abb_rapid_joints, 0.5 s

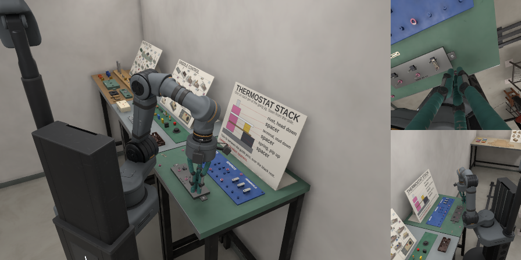R joints -14 107 5 104 -32 88 75, 166 -236 58, -11 6 -99, -20 -98 -4, 9. Torso joints 585. Base. Camera -506 -617 713, 76 43 -48, 49 -87 -1
MoveAbsJ [-13.9,106.8,5.1,104.1,-32.5,88.2,74.8], vmax, fine, tool0;
g_MoveTo 9.5;
Set_torso [584.7];
Set_base [0.0,0.0,0.0];

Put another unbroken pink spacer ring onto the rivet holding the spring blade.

MoveAbsJ [-18.9,97.8,7.4,104.7,-37.9,92.7,79.9], vmax, fine, tool0;
g_MoveTo 0.0;
